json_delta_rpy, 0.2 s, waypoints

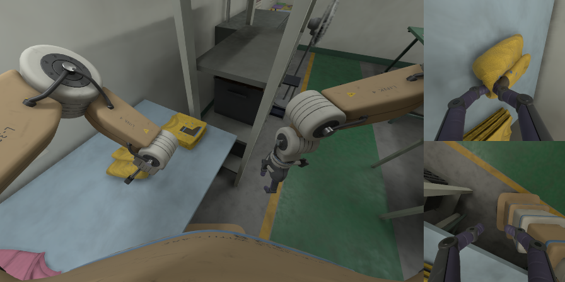R 294 -191 131, 0 0 -100, -100 -1 0, 36, tips 0 -26 146, 0 26 147. L 380 284 91, 37 48 -79, 37 70 60, 0, tips 0 2 145, 0 -14 144. Base. Head 0 52. Camera 94 0 619, 61 0 -79, 0 -100 0

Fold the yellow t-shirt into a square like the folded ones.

{"right": {"position": {"x": -0.2, "y": -0.3, "z": -0.1}, "grip": 0.29, "thumb": {"thumb_x": 0.0, "thumb_y": -0.2, "thumb_z": 0.0}, "index": {"index_x": 0.0, "index_y": 0.3, "index_z": 0.2}}, "left": {"position": {"x": -9.8, "y": -18.5, "z": -17.1}, "rotation": {"roll": 0.6, "pitch": -0.7, "yaw": 0.0}, "thumb": {"thumb_x": 0.0, "thumb_y": -22.7, "thumb_z": -14.9}, "index": {"index_x": 0.0, "index_y": 32.1, "index_z": -17.4}}, "base": {"forward": 0.1, "left": 0.0, "turn_left": 0.0}}
